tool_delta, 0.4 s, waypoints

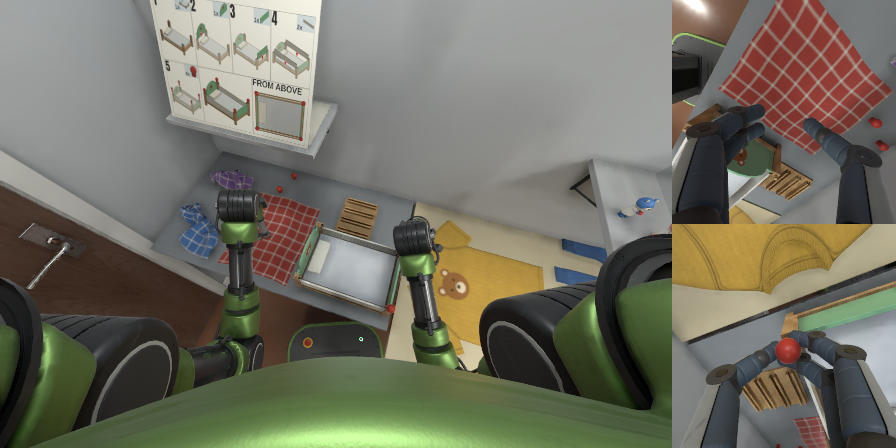R 224 720 306, 4 100 8, -56 9 -83, 0, tips 0 -9 143, 12 13 144, -12 -1 141. L -232 673 354, 0 100 0, -27 0 96, 42, tips 0 30 145, 12 -29 147, -12 -29 147. Base. Camera 844, 0 88 47, 100 0 0

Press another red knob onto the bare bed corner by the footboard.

R500500507t500526484i500468480m500494497 L500500500500500500501t500500500i500500500m500500500
